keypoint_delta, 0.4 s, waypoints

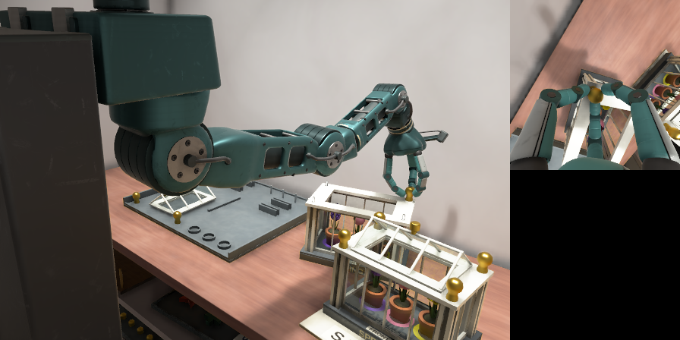R 392 390 963, 18 96 -22, -59 -7 -81, 21, tips 0 -19 152, 18 10 153, -16 9 152. Base. Camera 573, 1 34 94, 100 -2 0

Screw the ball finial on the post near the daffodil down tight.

R489500483501501544543500517t500497500i503501500m497502500 B500500500
